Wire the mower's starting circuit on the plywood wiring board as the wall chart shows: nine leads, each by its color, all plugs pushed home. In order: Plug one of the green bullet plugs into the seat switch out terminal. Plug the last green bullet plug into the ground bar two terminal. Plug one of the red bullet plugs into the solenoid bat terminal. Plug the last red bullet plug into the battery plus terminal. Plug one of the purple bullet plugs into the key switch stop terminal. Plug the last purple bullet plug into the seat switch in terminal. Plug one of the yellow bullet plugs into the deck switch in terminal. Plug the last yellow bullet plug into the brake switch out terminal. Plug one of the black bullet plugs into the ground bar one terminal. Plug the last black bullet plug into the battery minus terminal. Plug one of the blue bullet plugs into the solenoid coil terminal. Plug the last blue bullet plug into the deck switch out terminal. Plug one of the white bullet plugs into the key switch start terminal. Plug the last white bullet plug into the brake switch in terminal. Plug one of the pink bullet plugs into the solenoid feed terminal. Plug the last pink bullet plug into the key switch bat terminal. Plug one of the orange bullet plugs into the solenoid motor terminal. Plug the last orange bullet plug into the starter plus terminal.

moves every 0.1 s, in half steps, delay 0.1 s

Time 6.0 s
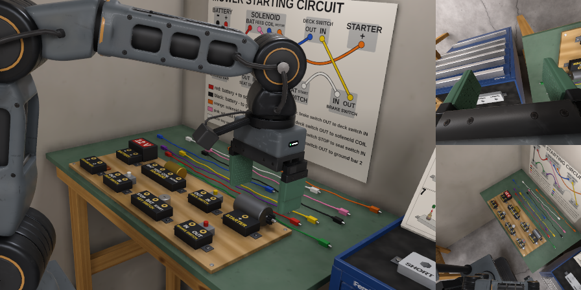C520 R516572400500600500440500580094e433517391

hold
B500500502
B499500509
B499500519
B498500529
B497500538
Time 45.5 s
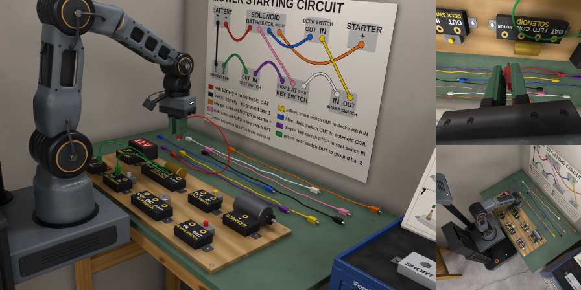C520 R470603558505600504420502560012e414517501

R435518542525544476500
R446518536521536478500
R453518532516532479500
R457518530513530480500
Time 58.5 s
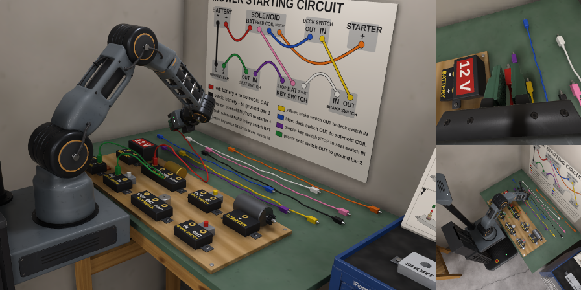C520 R462612619447557563576500565012e442535535

R465470480468454465500
R461484475470452462500
R457486470473452457500
R452488467477452454500
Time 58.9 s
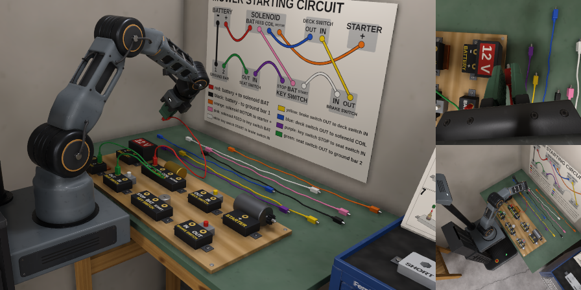C520 R455606614450581529551500586012e435531535

R449488465480452454500
R447490464484454454500
R444490462488454452500
R447494461494452451500
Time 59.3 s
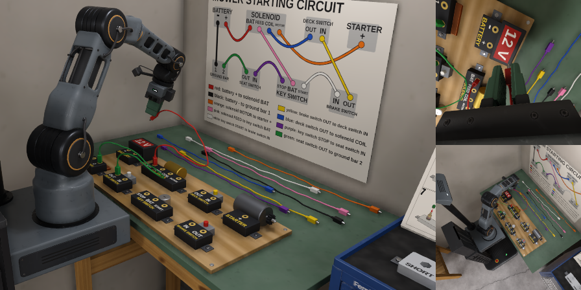C520 R444604606476597505518500598012e423526530

R452498464498452451500
R458506469503454452500
R462512471505454451500
R469520475511454453500
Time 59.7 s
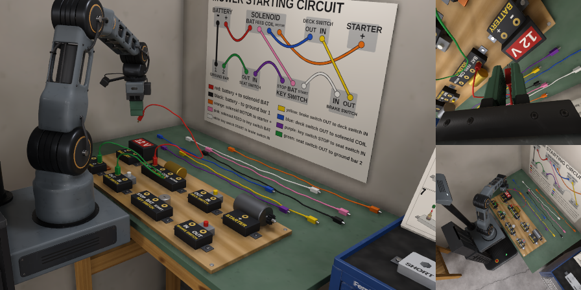C520 R435604600507600501488500599012e415521523

R474524478515454455500
R479528481515460462500
R483530486512468470500
R488528492509480482500
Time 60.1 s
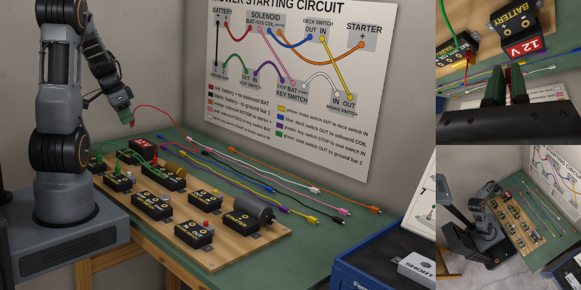C520 R429609595536592517457500590012e410519515

R496524495504492493500
R501514498501498498500
hold
R500500500
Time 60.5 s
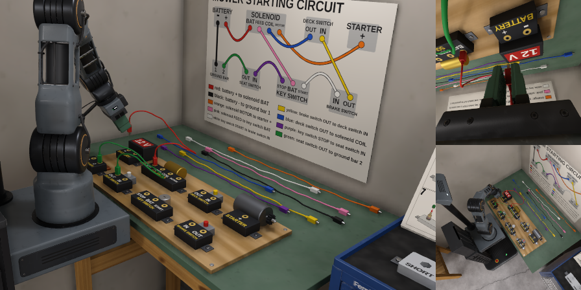C520 R428614594542588524449500586012e409519515

hold
hold
hold
hold
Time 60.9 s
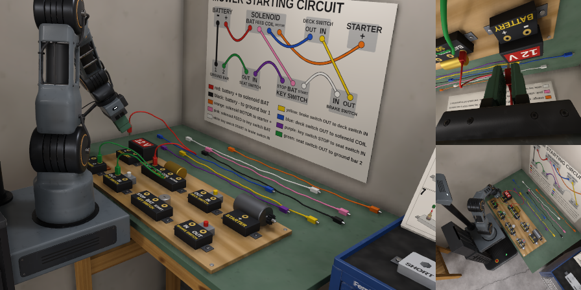C520 R428614594542588524449500586012e409519515

hold
R506514502
R511534505
R517556511
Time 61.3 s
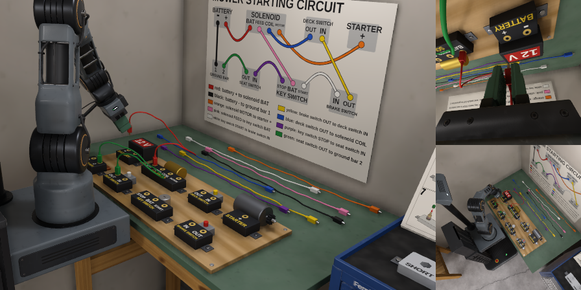C520 R428615594542588524449500586012e409519515

R519568512
R515560510
R509542504
R504524500
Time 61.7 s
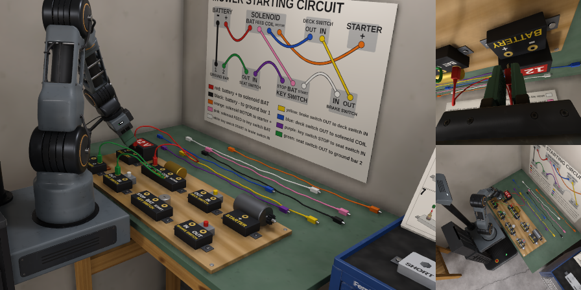C520 R432628596542588524449501586012e410523527

R502514501
R500512500
R500512500
R498512499
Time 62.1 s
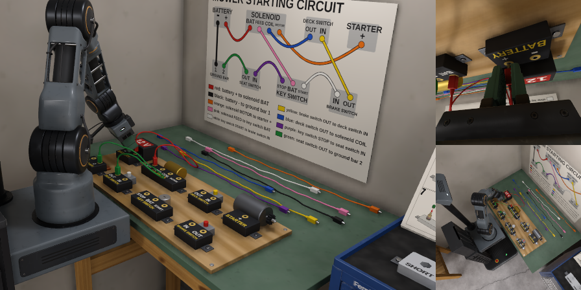C520 R432631596542587524449500586012e410524529

R499516497
R499520497
R499522497
hold
